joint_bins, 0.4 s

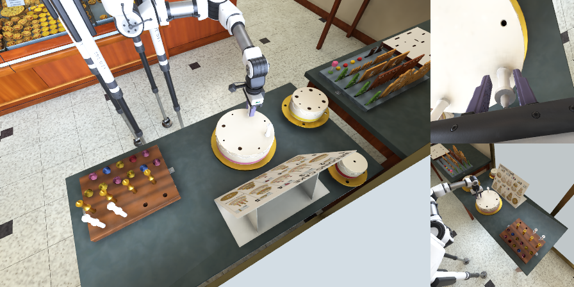R joints -68 91 100 94 90 81 94, 739 200 120, -1 1 -100, -87 50 1, 36. Torso joints 687. Base. Camera 1110 -323 825, -42 35 -84, 68 73 -3

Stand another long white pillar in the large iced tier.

128 149 103 133 105 151 122 82 128 128 128 128
